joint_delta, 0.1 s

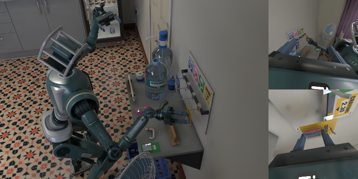R joints 15 32 4 112 -35 -59 144, 536 -507 212, 71 -70 8, -9 3 100, 54. L joints 80 40 -14 95 -54 79 -27, 397 154 520, 5 -100 -7, -98 -4 -22, 110. Torso joints 244. Base. Camera -92 -1290 1264, 30 70 -65, 90 -43 -5

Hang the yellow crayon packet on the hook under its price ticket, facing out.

R520496493470495515503498 B500500500
